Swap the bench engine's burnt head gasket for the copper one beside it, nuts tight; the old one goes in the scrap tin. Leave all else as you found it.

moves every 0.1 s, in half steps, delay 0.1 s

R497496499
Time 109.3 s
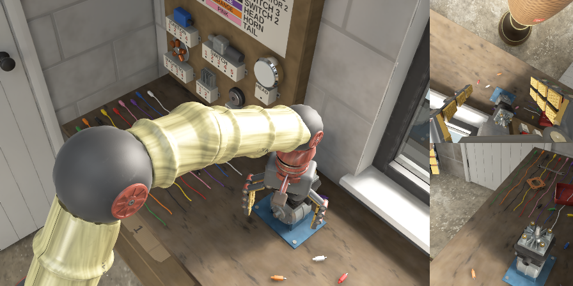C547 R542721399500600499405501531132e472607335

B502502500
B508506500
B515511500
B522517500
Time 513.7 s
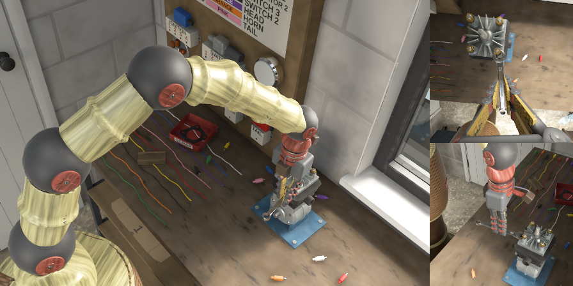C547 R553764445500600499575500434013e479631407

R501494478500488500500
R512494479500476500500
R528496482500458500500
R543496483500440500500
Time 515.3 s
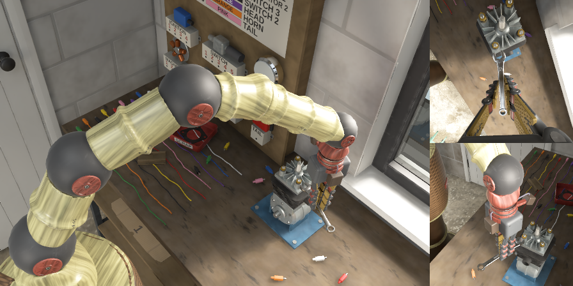C547 R575763440500600500595500532013e492639406

hold
hold
R494496502
R493496504503500501500
R490496508
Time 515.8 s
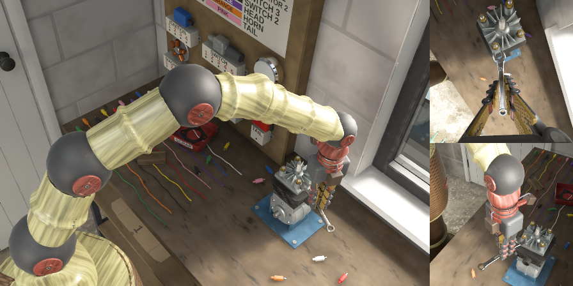C547 R575763441500600500595500532013e492639406

R490494508
R490494508
R492496507
R489498510
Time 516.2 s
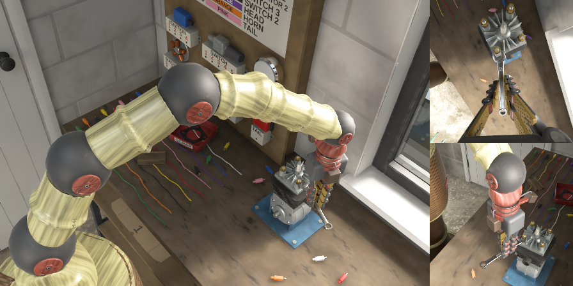C547 R574763443500600500595500532013e491639407

R490498508
R493496504
R494496502
R494494502
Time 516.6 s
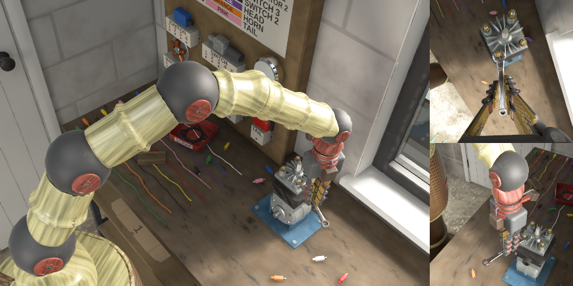C547 R572764445500600500595500532013e491639408

hold
hold
hold
R484498495501518502500
R470500491499538503500
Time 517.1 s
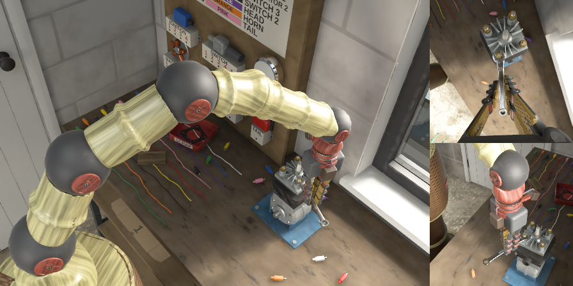C547 R572763445500600501595500532013e491639408

R461498492499544503500
R448500490498550507500
R443502494499552509500
R442502499499548511500
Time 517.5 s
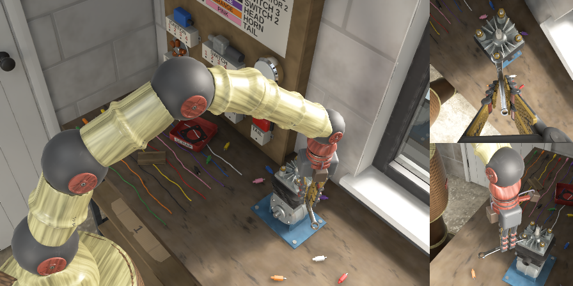C547 R568764444500600501600500505015e487635407

R454504501499532511500
hold
R470504500501508508500
hold
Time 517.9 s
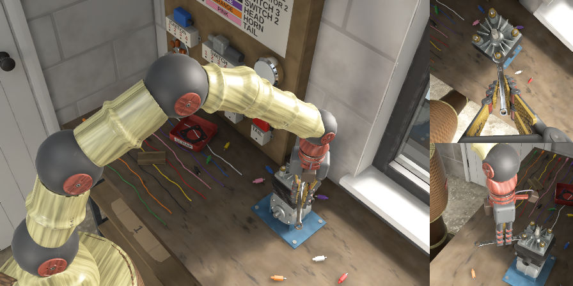C547 R564764444500600501599501484014e484634406

hold
R471502502499508511500
R469502502499512511500
R467504503501514508500
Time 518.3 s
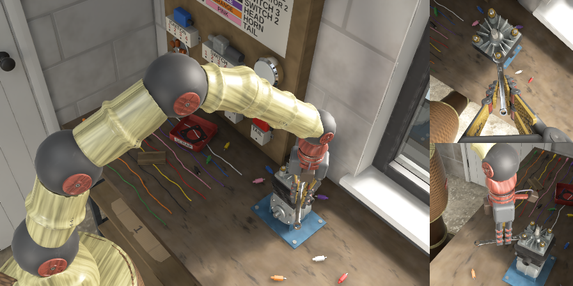C547 R563764444499600501598501481014e484633406

R465504504501516508500
R465502504501516510500
R466502505501514510500
R466502505501514510500
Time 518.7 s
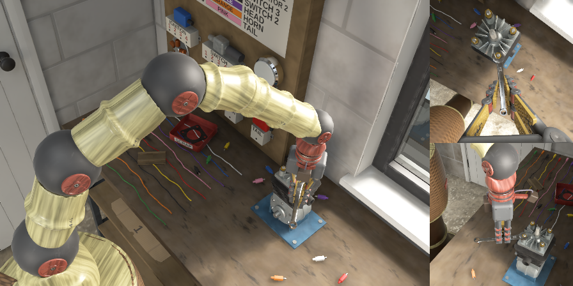C547 R562764444500600501597501474014e483633406

R464502506501516510500
R465502508501516510500
R465502508501514510500
R465502508501514510500
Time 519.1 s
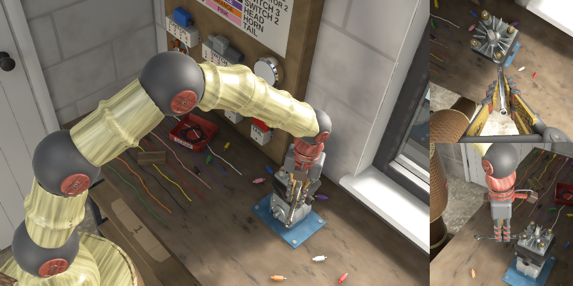C547 R560764445500600502594501466014e482632407

R465502510501514510500
R465502510503514509500
R465502510503514509500
hold
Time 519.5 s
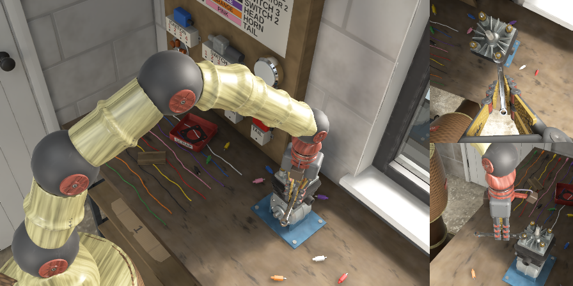C547 R559764445500600502591501459014e481632407

R469502509503508509500
hold
hold
R475502507503502508500
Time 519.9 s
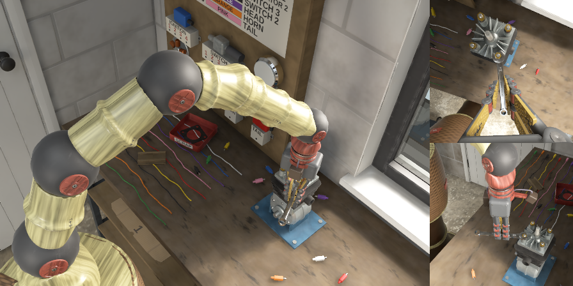C547 R559764445500600502590501456014e481632407

R482500504500500506500
R488498502499496504500
R491498499501494502500
R497496499501494502500
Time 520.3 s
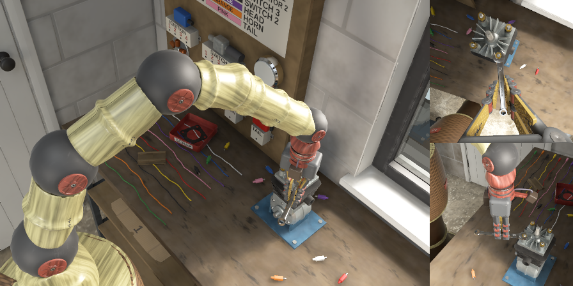C547 R559764445500600501590500457013e481632407

R501496496501492502500
R504496492500488500500
R503496490500488500500
R500496487
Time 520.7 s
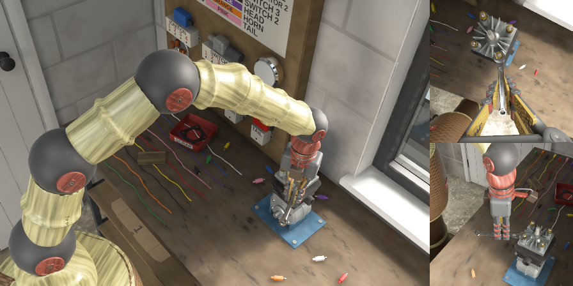C547 R559764445500600501593500462013e483633407

R497496484500500500500
R495496480
R497492480500498500500
R497472491500496500500
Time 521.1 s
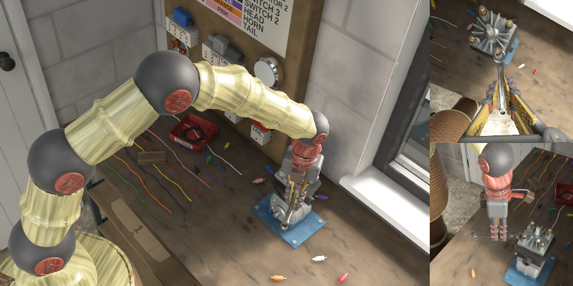C547 R559763442500600501593500463013e482632405

R493452504500488500500
R485454518500454500500
R480472528499418498500
R478484535499400498500
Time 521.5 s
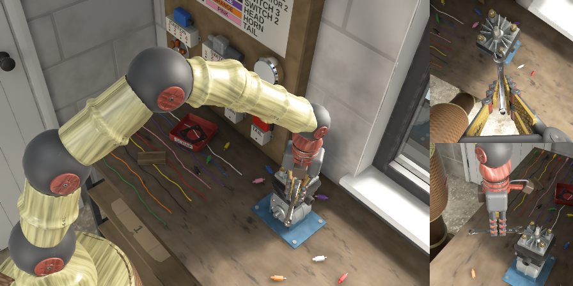C547 R558757443500600501598500479013e479629404

R477486538500396500500
R477486538500394500500
R474486536502394499500
R474488536502394499500
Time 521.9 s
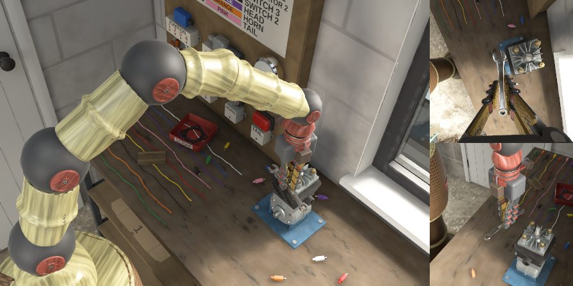C547 R554754451500600500584500554013e477628408

R474488536499394498500
R476488536499394498500
R475486538502394499500
R477486538502394499500
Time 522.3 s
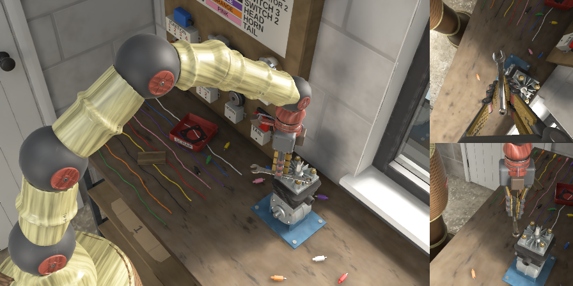C547 R549752460500600500520500598013e474628411

R476486536500394500500
R476488536500394500500
R475488538501394497500
R477486538501394497500
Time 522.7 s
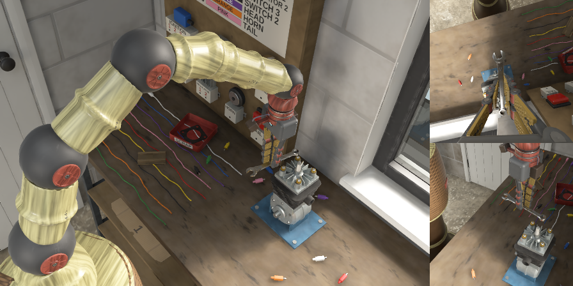C547 R545750468500600500443500582013e472628414

R477486538500394500500
R477490538500394500500
R478494539502394499500
R480496541502394499500
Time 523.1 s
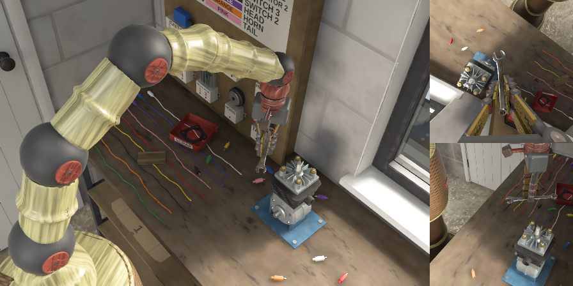C547 R541748477500600500401500516013e470628418

R486500539501394497500
R498510530501394497500
R509520520502394499500
R516528503500396500500
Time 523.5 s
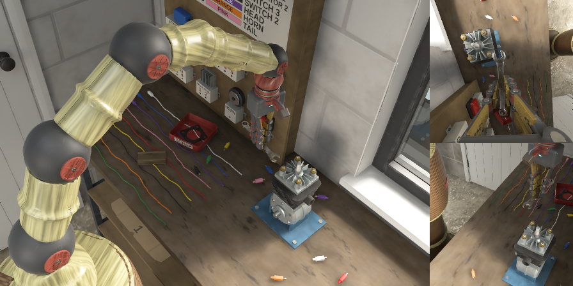C547 R539750486500600500420500440013e471630423

R523526492501404497500
R517526488501430497500
R509528490501460497500
R502532495499482498500
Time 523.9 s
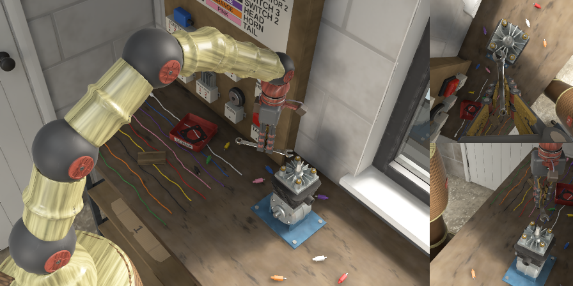C547 R544757485500600500479500402013e475636425

R497530497
R497516499
R497502499
hold
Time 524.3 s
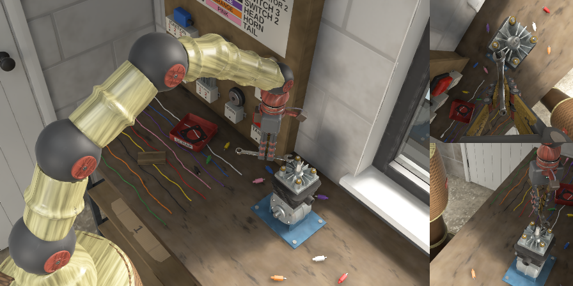C547 R544763485500600500484500401013e477638426

hold
hold
hold
hold
R499496498
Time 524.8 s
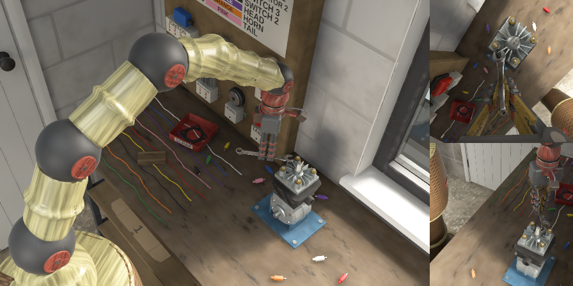C547 R544763485500600500484500401013e477638426

R504496499
R508498499
R509498501
R509496501
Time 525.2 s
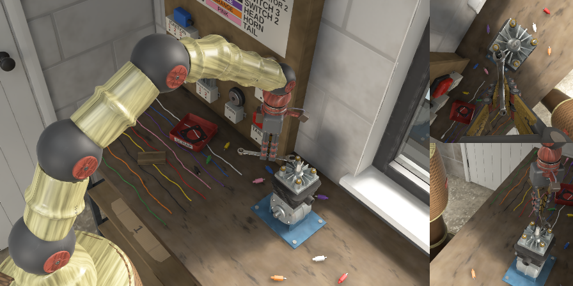C547 R546763485500600500484500401013e478638426

R508494499
R508496499
R506496500
R506498500
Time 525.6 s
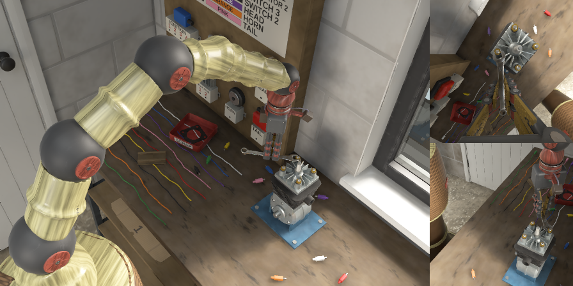C547 R548763485500600500484500401013e479640427

R506498500
hold
R499496498
hold
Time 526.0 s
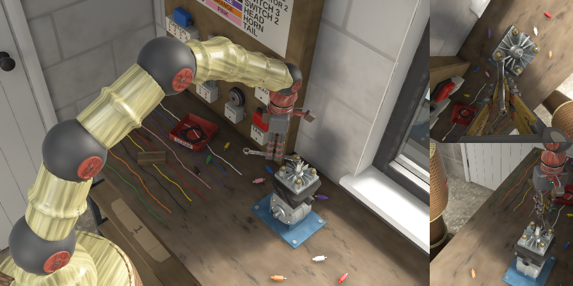C547 R550764486501600500484500401013e480641427

hold
R499496509500516500500
R501496521500534500500
R505494526502540499500
R507494525504542499500
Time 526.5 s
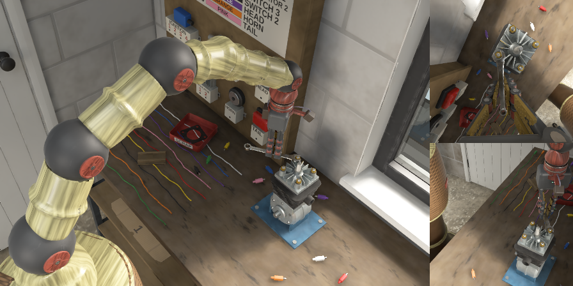C547 R550764488500600499468499405013e481642429

R509494526504542499500
R511494526504542499500
R515494525504540499500
R517494524504542499500
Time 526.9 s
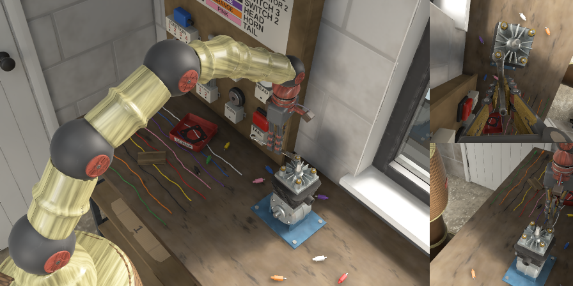C547 R553764493500600499440499420013e482645432

R520492523504542499500
R522492522503542497500
R524492519505542496500
R525492517505540496500
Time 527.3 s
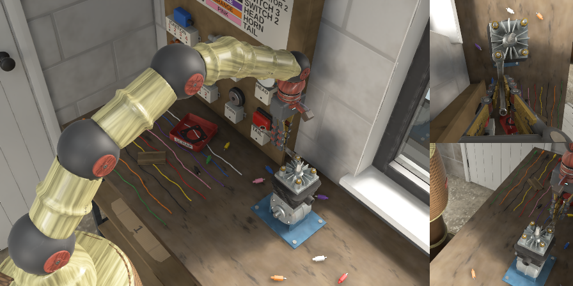C547 R556764498500600498419499442013e485650435

R519492512505526496500
hold
hold
hold
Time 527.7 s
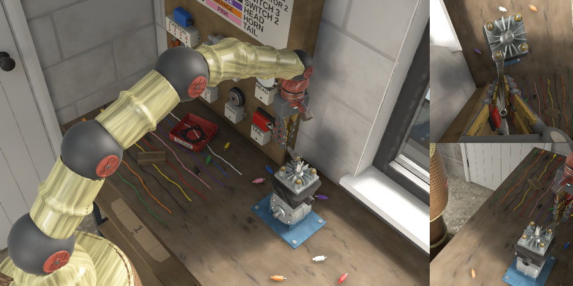C547 R559764499500600499411500454013e487652436

R503494501503500497500
R500494500503496497500
R497494499502496499500
R497496497502494499500
R494496496500494500500
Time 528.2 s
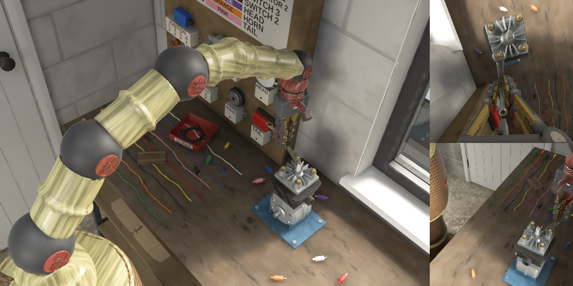C547 R559764499501600499412500453013e486651436

R492496494500492500500
R490496497500492500500
R487496498500492500500
R486496503501498502500
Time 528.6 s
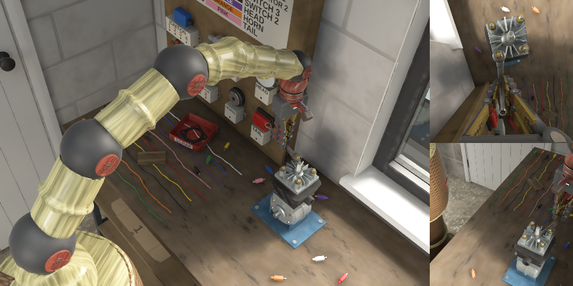C547 R558764499501600499414500449013e486650435

R487496506
R484496510
R480496509502498499500
R477494501502488499500
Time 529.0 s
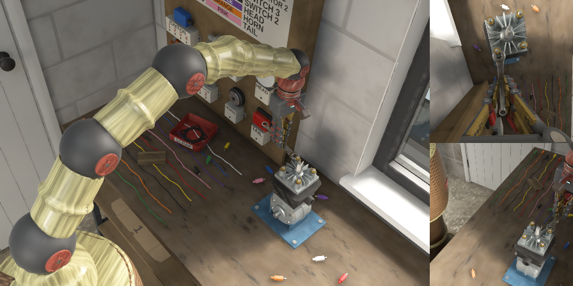C547 R555764500500600499415499448013e485650436

R478492491500476500500
R473492476500458500500
R467496459500438500500
R468494445502426499500
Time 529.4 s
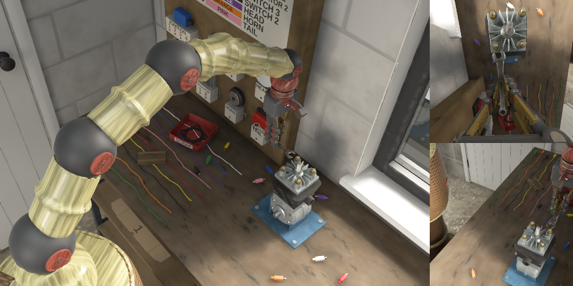C547 R550764499500600499426500433013e482647435

R473494440500420500500
R482494441500422500500
R492496446499430498500
R498498458500450500500
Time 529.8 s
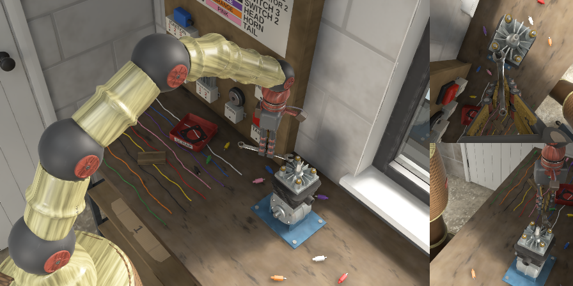C547 R545763487501600500475501403013e477639427

R500496475500468500500
R498496488498484501500
R496496495497494499500
hold
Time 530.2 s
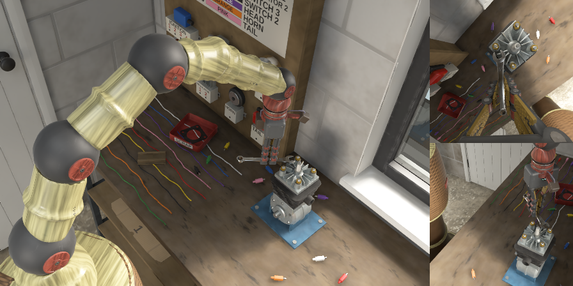C547 R545763481500600500502500400013e477637424

hold
hold
hold
hold
hold
